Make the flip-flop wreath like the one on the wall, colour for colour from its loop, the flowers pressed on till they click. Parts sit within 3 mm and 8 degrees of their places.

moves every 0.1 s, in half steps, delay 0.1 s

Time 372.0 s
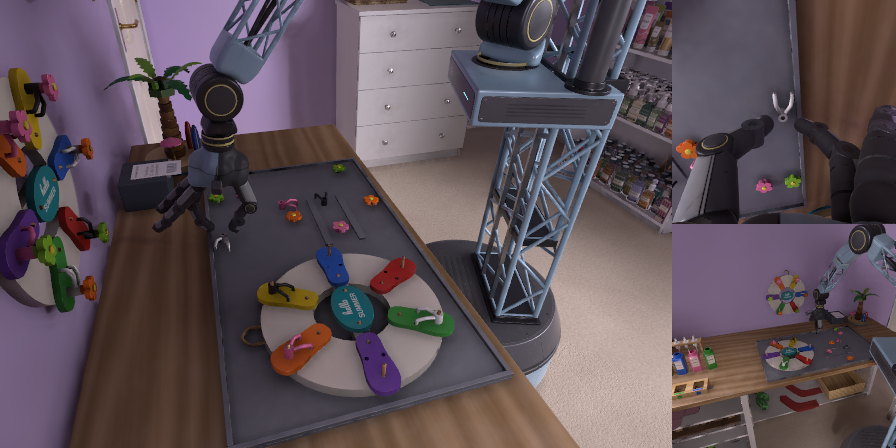C535 R435632440490599499401490488027t500474676i530619662m500524679r470624657e515477471

R501524503
R502516501
R500508500
hold
Rm500501500
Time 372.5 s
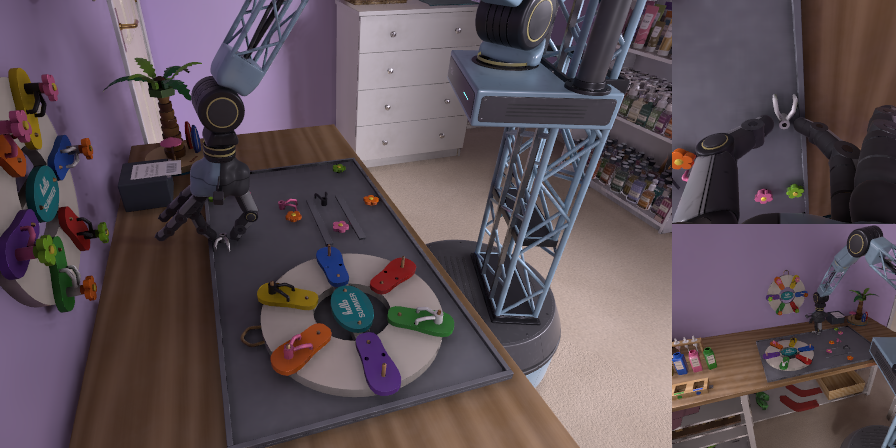C535 R435636440490599499401490488026t500474676i530619662m500523678r470624657e513480470

hold
Rt500502500m500499500
Rt500505500m500496500
Rt500505500
Rt500505500m500495500
Rt500505500m500495500
Rt500505500m500495500
Rt500505500m500495500
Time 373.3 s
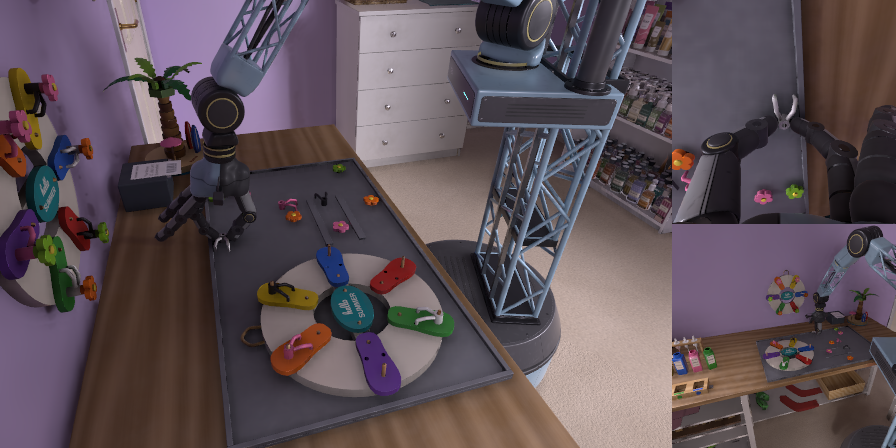C535 R435636440490599499401490488015t500480676i530619662m500518678r470624657e513481470

Rt500502499m500498499
Rt500502499i500503497m500496498r500497503
Ri500501499r500494505
R500498500t500504498i500499500m500494498r500494505
R502492501t500504499r500495504
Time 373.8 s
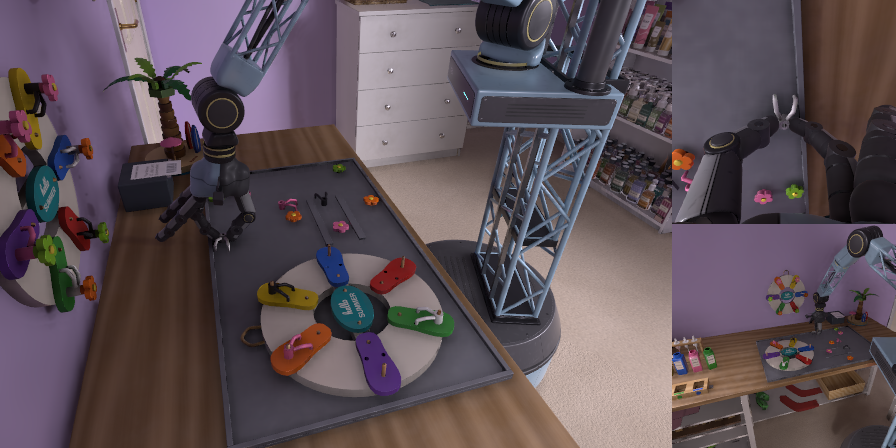C535 R435636440490599499401490488012t500481676i530617663m500517678r470622659e513481470

R504482500i500501499r500495504
R515470495500498500500
R528462489502496501500r500496503
R548458482504496501500
R568458475504494500500
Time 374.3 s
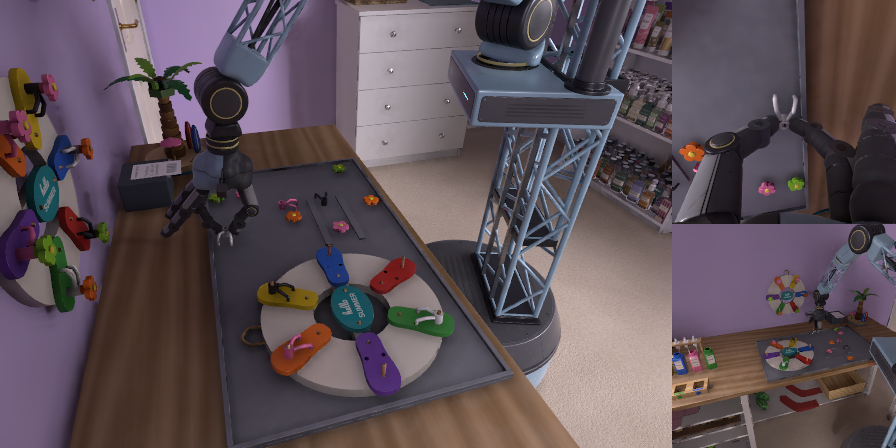C535 R438631439490599499401490487011t500482676i530613667m500516678r470615665e517476470

R587464469506492500500
R599470466506492500500
R608478460506492500500i500504497r500498501
R610486461508492501500
R608494460508490501500
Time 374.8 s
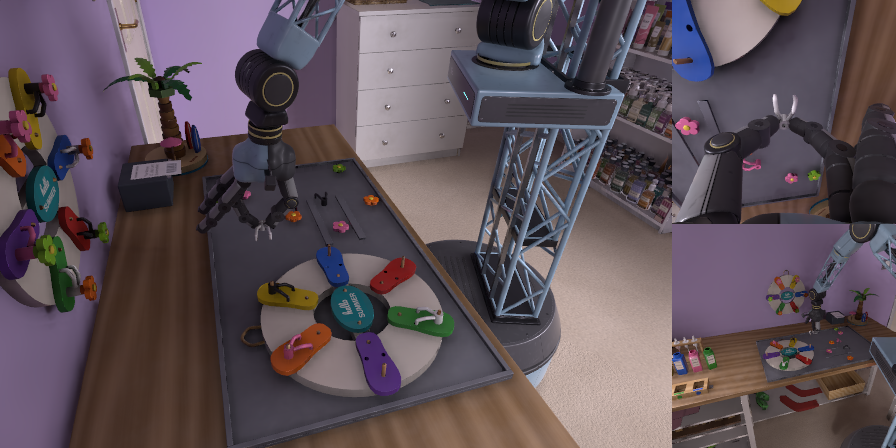C535 R461622430488599503403489480011t500482676i530613667m500516678r470613666e534464464

R603498463506490500500r500499501
R589500470506492500500
R574500475506494500500
R557500479504496500500
R541500484503498499500
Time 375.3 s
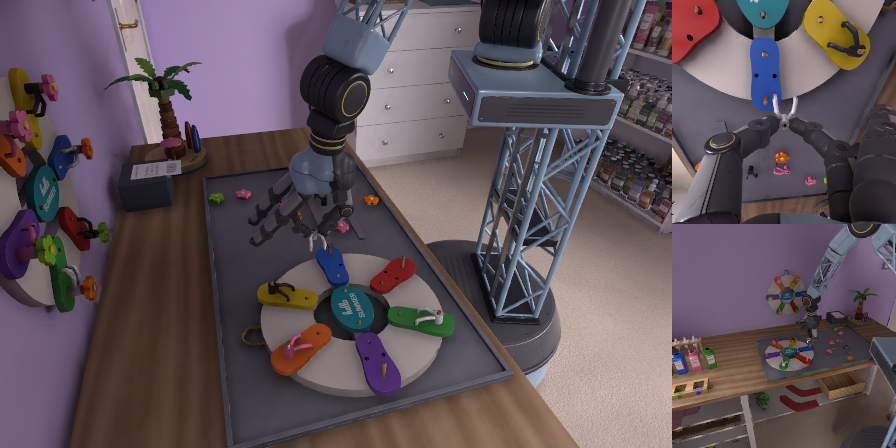C535 R487621422486599508405489472011t500482676i530615666m500516678r470611668e553459455

R523500492
R510500497
R503500499500498500500
hold
hold
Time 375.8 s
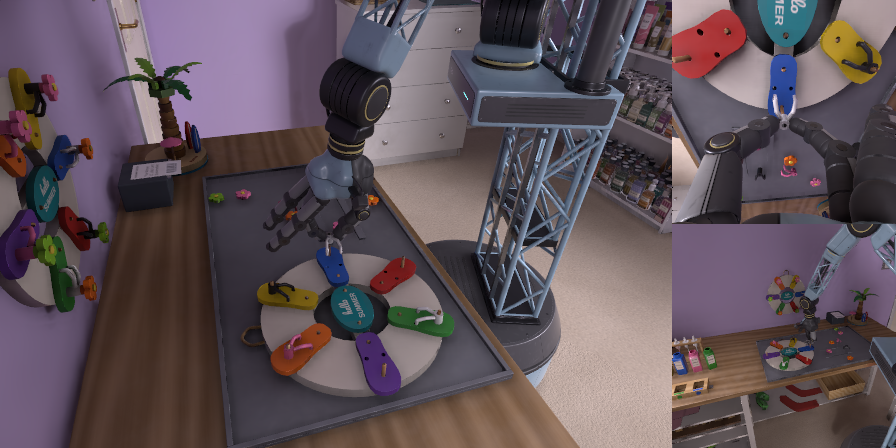C535 R493621419486599509405489470011t500482676i530615666m500516678r470611668e557458453

hold
hold
R499504502500502496500
R499508502
R497512501
R500514500501500498500
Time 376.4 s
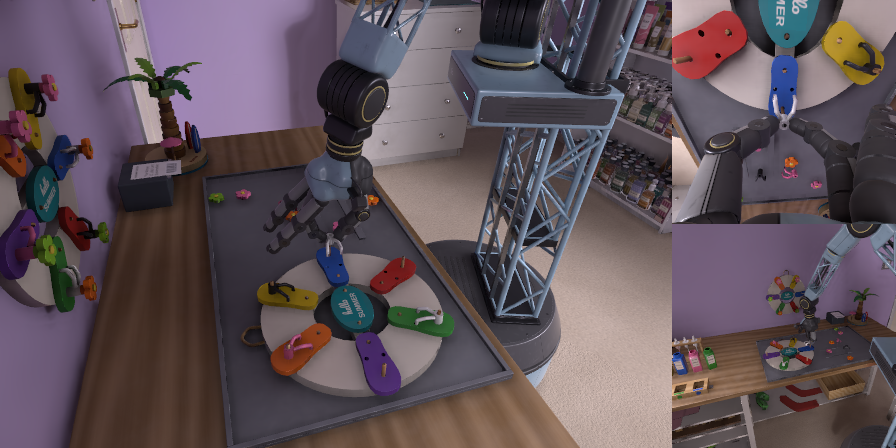C535 R493622419488599509405491471011t500482676i530615666m500516678r470611668e555459454

R500518500
R499520502
R500518500
R500518500
R500516500
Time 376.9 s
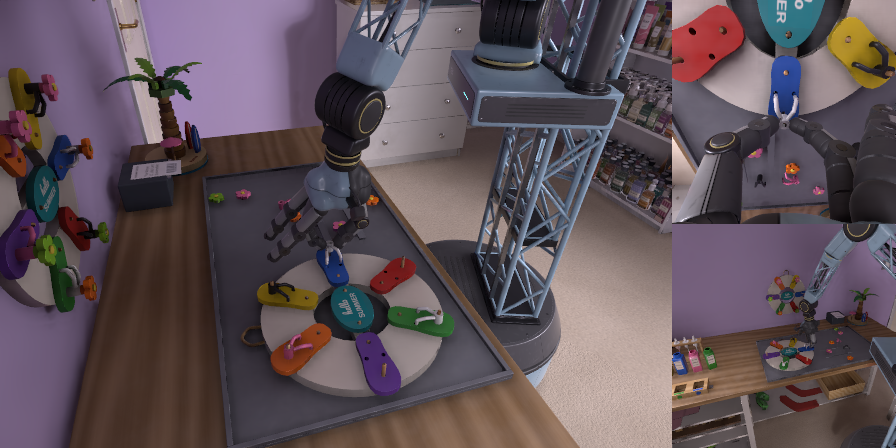C535 R493627419489599509405492471011t500482676i530615665m500516678r470611668e553462452

R502512501
hold
R500502500
hold
hold
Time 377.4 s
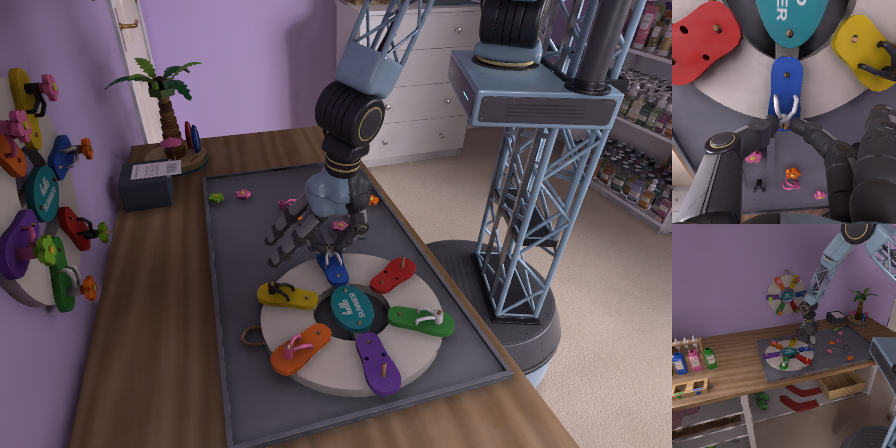C535 R492630419489599509405492471011t500482676i530615665m500517678r470611668e552464451

R500498500t500503499m500496499
Rt500501500i500501500m500499500
R500496500t500499500m500501500
hold
Rt500499500
Rt500499500i500499501m500501500
